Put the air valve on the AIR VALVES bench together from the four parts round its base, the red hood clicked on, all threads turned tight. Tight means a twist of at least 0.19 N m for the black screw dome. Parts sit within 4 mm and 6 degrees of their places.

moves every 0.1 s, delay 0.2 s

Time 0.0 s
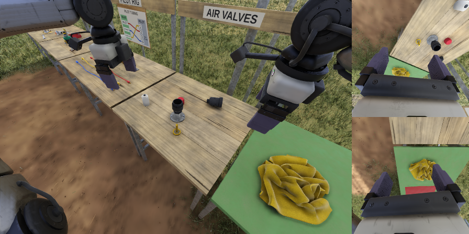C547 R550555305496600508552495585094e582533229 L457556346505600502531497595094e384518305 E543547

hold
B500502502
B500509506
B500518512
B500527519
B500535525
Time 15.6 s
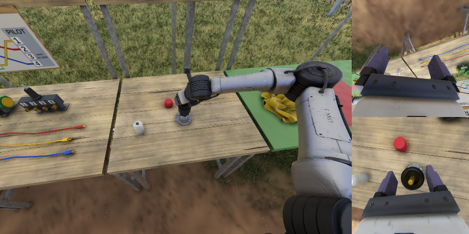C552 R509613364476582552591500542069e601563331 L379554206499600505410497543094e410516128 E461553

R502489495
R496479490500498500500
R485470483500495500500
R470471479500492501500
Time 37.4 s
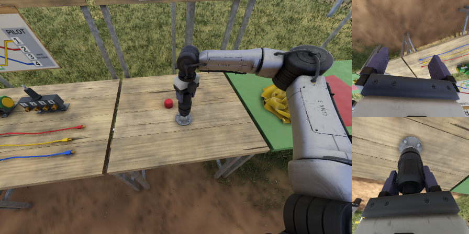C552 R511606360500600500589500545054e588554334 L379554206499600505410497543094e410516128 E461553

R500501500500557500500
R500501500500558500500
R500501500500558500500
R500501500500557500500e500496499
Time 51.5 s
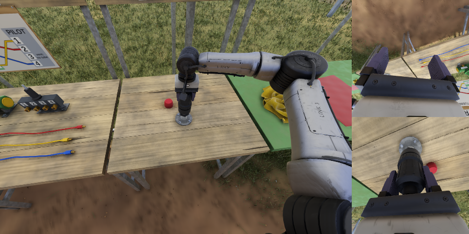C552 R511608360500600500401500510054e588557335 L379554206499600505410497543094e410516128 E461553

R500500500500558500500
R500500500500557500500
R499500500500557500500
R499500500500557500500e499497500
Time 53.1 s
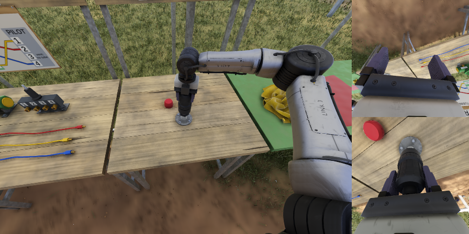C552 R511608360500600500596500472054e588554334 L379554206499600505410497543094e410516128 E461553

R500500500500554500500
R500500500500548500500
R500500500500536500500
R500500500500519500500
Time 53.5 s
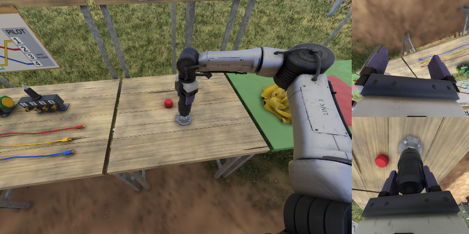C552 R511608360500600500546500411054e588552334 L379554206499600505410497543094e410516128 E461553

hold
hold
R500500500500500500510
hold
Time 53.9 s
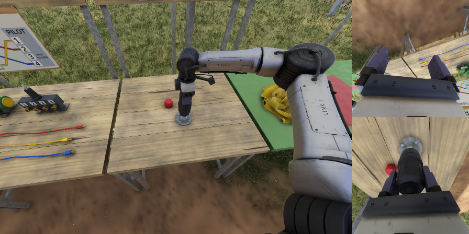C552 R511608360500600500514500401054e588552334 L379554206499600505410497543094e410516128 E461553

hold
hold
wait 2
R500500500500499500500
R500500500500487500500e498497500
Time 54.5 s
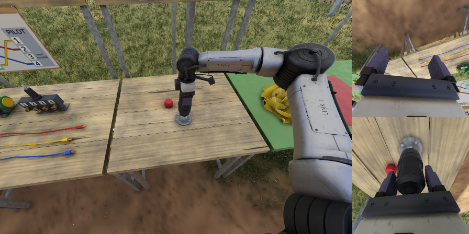C552 R511608360500600500514500401064e588552334 L379554206499600505410497543094e410516128 E461553

R500500500500471500500
R500499500500457500500
R500500500500449500500
R500500500500444500500
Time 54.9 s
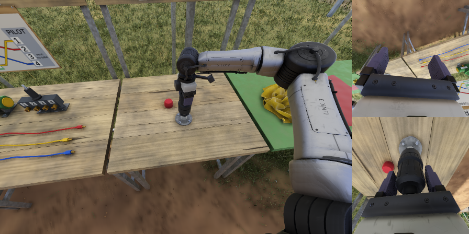C552 R511608360500600500533500406064e588552334 L379554206499600505410497543094e410516128 E461553

R500500500500443500500e500501500
R500500500500443500500
R500500500501443500500
R500500500500443500500
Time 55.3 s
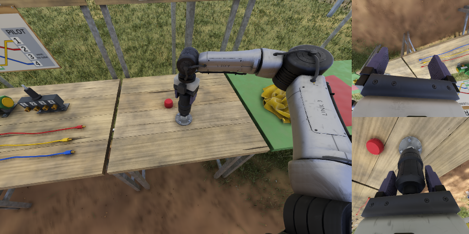C552 R511608360500600500590500456064e588553334 L379554206499600505410497543094e410516128 E461553

R500500500500443500500e500500500
R500500500500443500500
R500500500500442500500
R500500500500443500500
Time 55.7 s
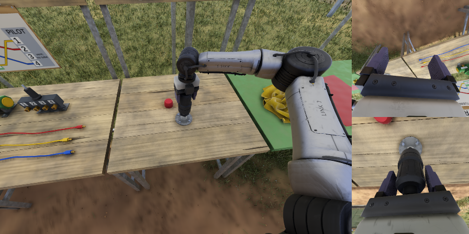C552 R511608360500600500593500536064e588554335 L379554206499600505410497543094e410516128 E461553

R500500500500443500500
R500500500500443500500e500501500
R500500500500443500500
R500500500500443500500
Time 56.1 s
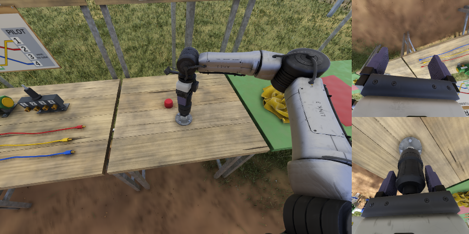C552 R511608360500600500536500593064e588556335 L379554206499600505410497543094e410516128 E461553

R500500500500443500500e501501500
R500500500500443500500
R500500500500443500500
R500501500500443500500
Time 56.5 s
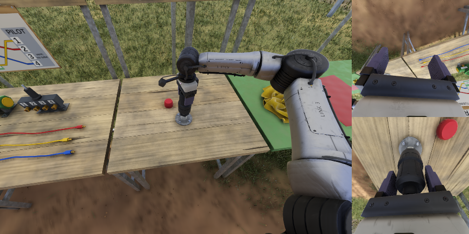C552 R511608360500600500455500589064e588557335 L379554206499600505410497543094e410516128 E461553

R500500500500443500500e500500500
R500500500500443500500
R500500500500442500500
R500500500500443500500
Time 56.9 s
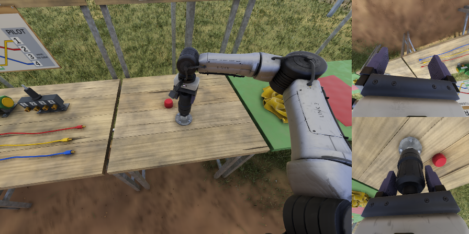C552 R511608360500600500404500528064e589558335 L379554206499600505410497543094e410516128 E461553

R500500500500444500500e499499500
R500500501500449500500
R500499500500456500500
R500500500500472499500
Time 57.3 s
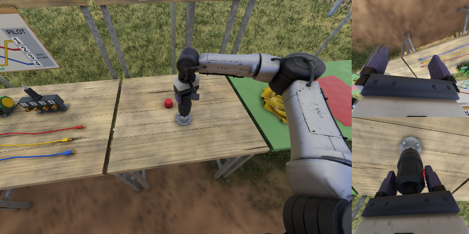C552 R511608360500600500415500448064e589559335 L379554206499600505410497543094e410516128 E461553

hold
R500500500500498500500
hold
R500500500500500500487
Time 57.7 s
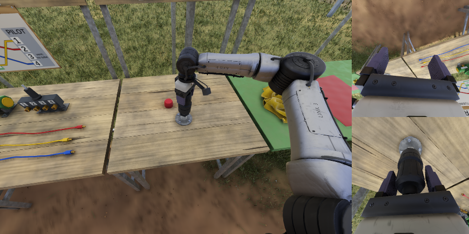C552 R511608360500600500444500417064e588559335 L379554206499600505410497543094e410516128 E461553

hold
hold
hold
hold
hold
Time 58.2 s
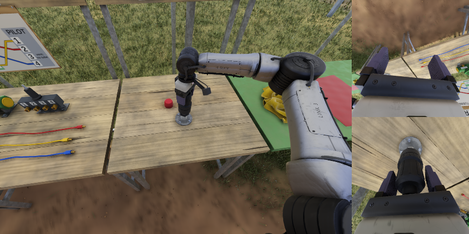C552 R511608360500600500444500417064e588559335 L379554206499600505410497543094e410516128 E461553

R500500500500501500500
R500500500500509500495
R500500500500521500500
R500500500500535500500
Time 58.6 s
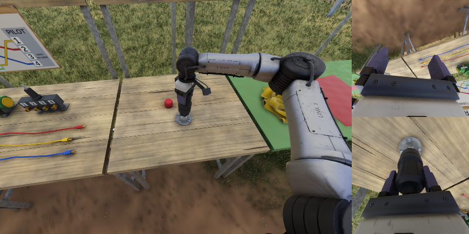C552 R511608360500600500443500418055e588559335 L379554206499600505410497543094e410516128 E461553

R500500500500547500500
R500500500501554500500e501495499
R500500500501556500500
R500500500501556500500
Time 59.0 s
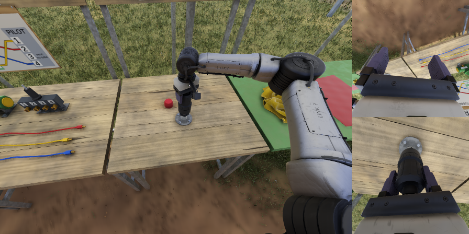C552 R511608360500600500408500460055e588559335 L379554206499600505410497543094e410516128 E461553

R500500500500556500500
R500500500500556500500e499497500
R500500500500556500500
R499500500500556500500
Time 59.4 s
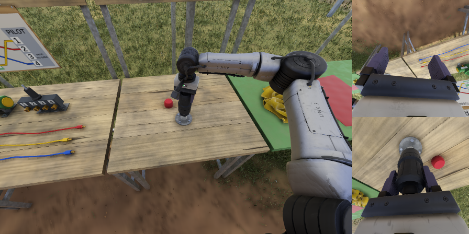C552 R511608361500600500408500539055e588558335 L379554206499600505410497543094e410516128 E461553

R499500500500556500500
R499500500500556500500e498496500
R499500500500556500500
R499500500500556500500
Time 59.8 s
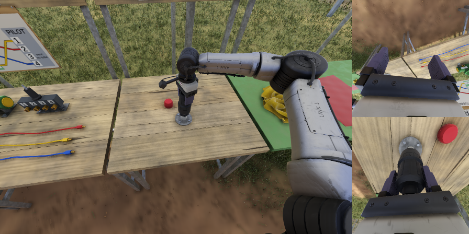C552 R511608360500600500465500594055e588557335 L379554206499600505410497543094e410516128 E461553

R499500500500556500500
R499500500500556500500e500495499
R499500500500556500500
R499500500500556500500
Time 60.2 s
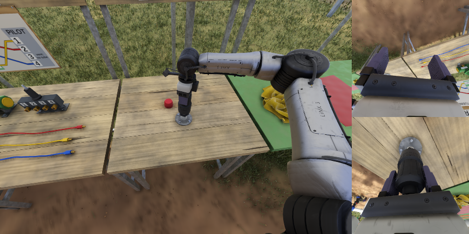C552 R511608360500600500553500585055e588556335 L379554206499600505410497543094e410516128 E461553

R499500501500556500500
R499500501500555500500e498496500
R500500501500556500500
R500500501500556500500
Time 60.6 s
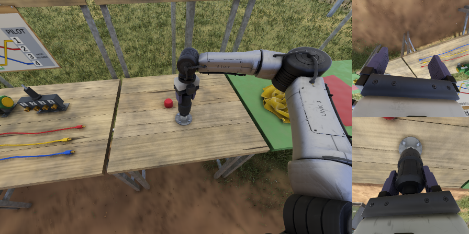C552 R511608360500600500595500530055e588555335 L379554206499600505410497543094e410516128 E461553

R500500501500556500500
R500500501500556500500e499494499
R500500501500556500500
R500500501500548500500
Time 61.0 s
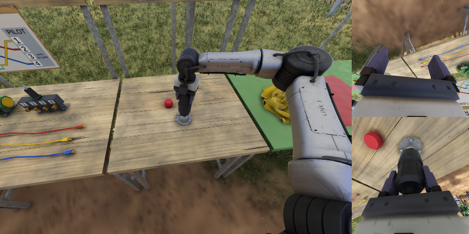C552 R511609360500600500588500452055e588554335 L379554206499600505410497543094e410516128 E461553

R500500501500537500506
R500500500500523500505
hold
hold
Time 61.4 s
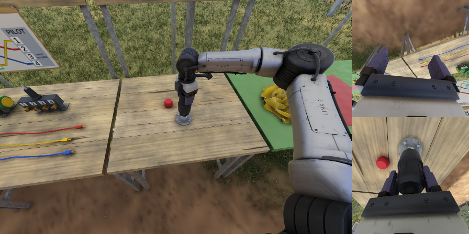C552 R511609360500600500545500411055e588553334 L379554206499600505410497543094e410516128 E461553

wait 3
R499500500500501501524
hold
hold
R500500500500501500500
hold
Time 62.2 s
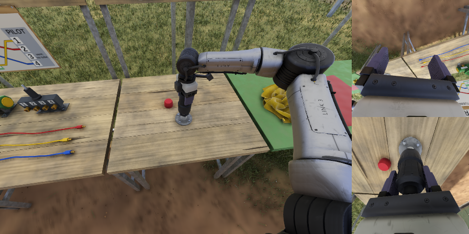C552 R511609360500600500542500409057e588553334 L379554206499600505410497543094e410516128 E461553

hold
hold
hold
R500496500
R500487500
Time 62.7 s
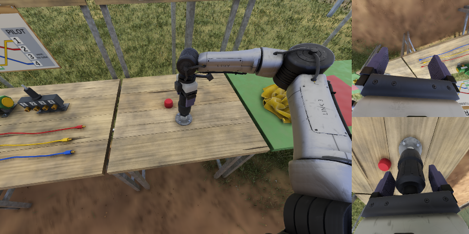C552 R511609360500600500541500409078e588553334 L379554206499600505410497543094e410516128 E461553

R500476500500497501500
R499466500500490503500
R498463501501483506500
R497469502502477508500e508492496
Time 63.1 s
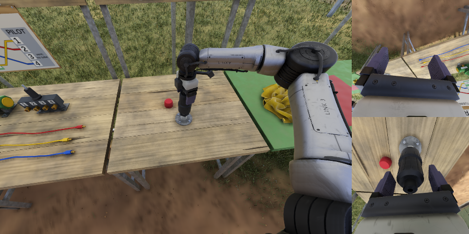C552 R511603360499600500542500409078e588551334 L379554206499600505410497543094e410516128 E461553

R495478506503474509500
R491487513503473509500
R488494519504474509500
R487497521505474509500
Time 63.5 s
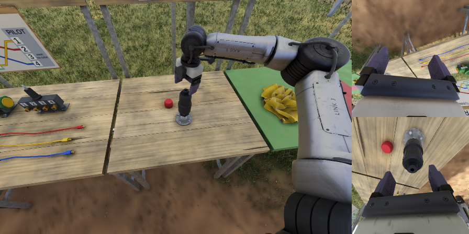C552 R510591361489599501567508427078e591548332 L379554206499600505410497543094e410516128 E461553

R487498521506474509500
R487499521507473509500
R487500520509474509500
R487503520510474509500
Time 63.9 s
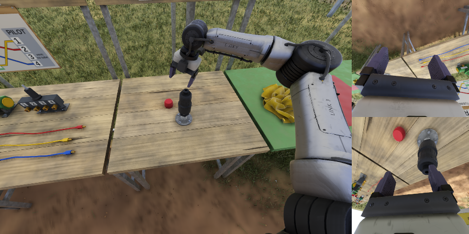C552 R505589370476597501588522458078e589551334 L379554206499600505410497543094e410516128 E461553

R488506520510475509500
R488510519510475509500
R490514516511475509500e495510503
R491517513513476509500
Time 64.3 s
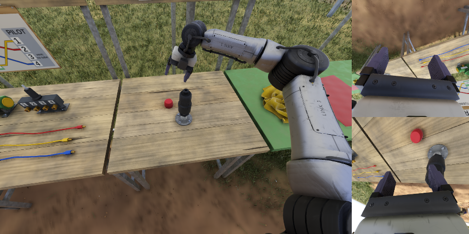C552 R499590378463593501593537497078e586555335 L379554206499600505410497543094e410516128 E461553

R493519510514477509500
R495521507514477509500
R497522504514477509500
R498523502515477509500
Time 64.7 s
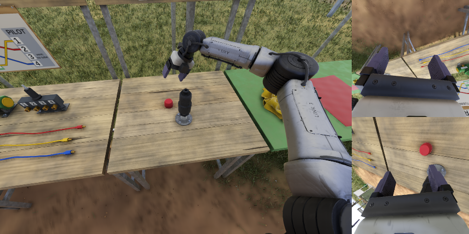C552 R495596384451587502582545535078e585560336 L379554206499600505410497543094e410516128 E461553

R498522501516478509500
R498523500517479509500
R499523500518479509500
R499523500519480508500
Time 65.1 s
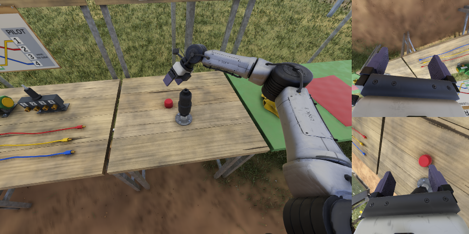C552 R494606385439579502558543569078e588568336 L379554206499600505410497543094e410516128 E461553

R499522500519480508500
R498522500520481509500
R499524500520482509500
R499529500519484508500
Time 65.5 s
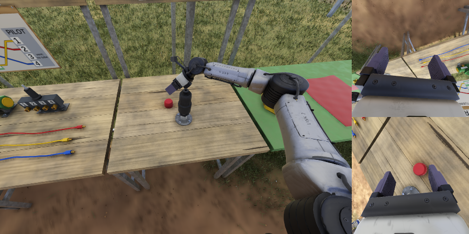C552 R493615385430571502530526592078e591576335 L379554206499600505410497543094e410516128 E461553

R500530500515487506500
R499526500509493503500
R500518500
R500508500
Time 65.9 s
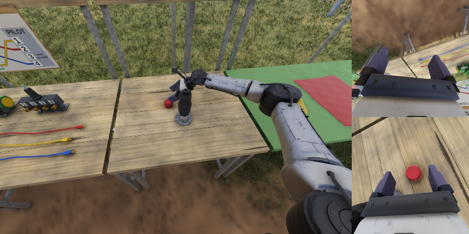C552 R493627386421562503506503600078e592585334 L379554206499600505410497543094e410516128 E461553

R500502500
hold
hold
R493510500
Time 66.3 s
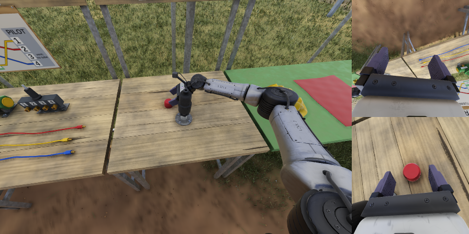C552 R493631386421561503504500600078e592588333 L379554206499600505410497543094e410516128 E461553

R487520500
R485523500e484509502
R488518500
R492514501
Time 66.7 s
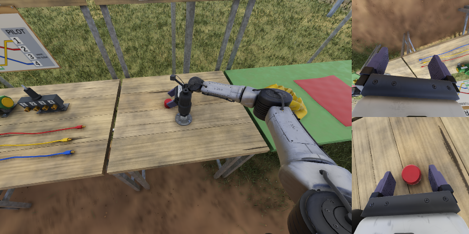C552 R489637386421561503504500600078e589590334 L379554206499600505410497543094e410516128 E461553

R495511500
R497506500
hold
hold
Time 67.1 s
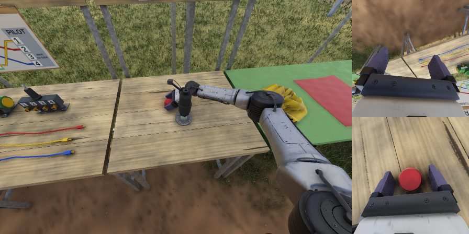C552 R486642386421561503504500600078e584593334 L379554206499600505410497543094e410516128 E461553

hold
R500500500500500500465
hold
hold
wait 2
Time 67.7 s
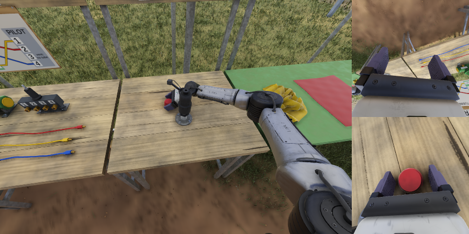C552 R486643386421561503504500600078e584593334 L379554206499600505410497543094e410516128 E461553

hold
hold
hold
hold
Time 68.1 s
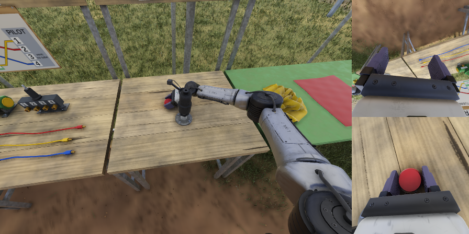C552 R486643386421561503504500600051e584593334 L379554206499600505410497543094e410516128 E461553

hold
R500496500500500500490
R500489500
R499476501
R499461502
R499451503
